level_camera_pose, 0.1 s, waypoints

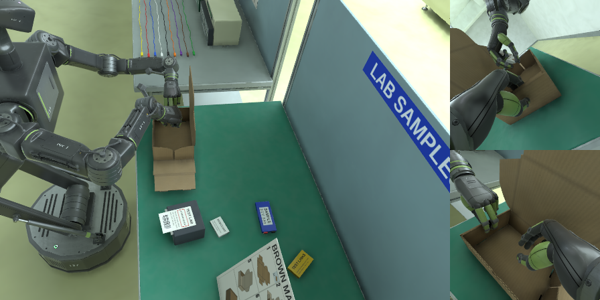R -135 998 954, -13 97 22, 87 0 49, 15, tips 15 32 124, 24 62 125, 6 63 126, -9 40 66, -21 39 59. L -154 1066 1088, 5 87 -49, -10 49 87, 3, tips 14 -46 121, 24 -65 124, 4 -64 125, -10 -43 56, -22 -41 51. Base. Camera 1117, 7 77 64, 100 -10 0
R466749488487597522587500549015t500500500i500500500m500500500r500500500l500500500 L462767522505587451490549587003t500500500i500500500m500500500r500500500l500500500 B500500500

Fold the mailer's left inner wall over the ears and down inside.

R461754496480591536595509531000t502516495i498491498m500491497r500500498l500500498 L462767522506588452490548587000t503472484i498518493m502518491r500501500l501501501 B499500500
